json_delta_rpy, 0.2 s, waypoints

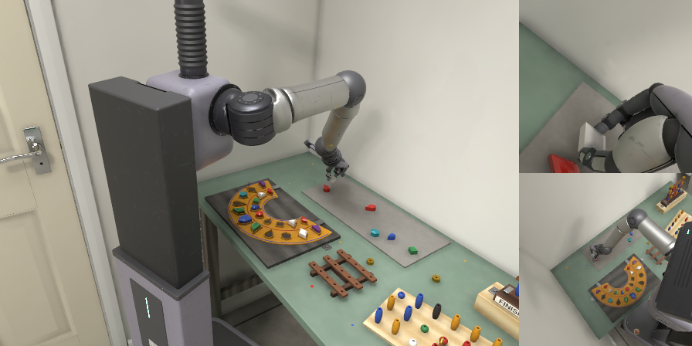R 576 -120 820, 10 24 -97, 93 -36 0, 8, tips 13 24 104, 13 53 105, 5 37 54, -8 34 48. Base. Camera -570 -684 1527, 69 54 -49, 62 -78 1

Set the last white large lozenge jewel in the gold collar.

{"arm": {"position": {"x": -55.0, "y": 57.3, "z": 6.4}, "rotation": {"roll": 0.1, "pitch": 0.0, "yaw": 13.4}, "grip": 0.00, "thumb": {"thumb_x": 1.0, "thumb_y": 12.6, "thumb_z": -3.8}, "index": {"index_x": 1.6, "index_y": -11.9, "index_z": -3.8}, "middle": {"middle_x": 0.0, "middle_y": 1.0, "middle_z": -0.9}, "ring": {"ring_x": 0.0, "ring_y": 1.0, "ring_z": -0.9}}, "base": {"forward": -0.1, "left": 0.1, "turn_left": 0.0}}
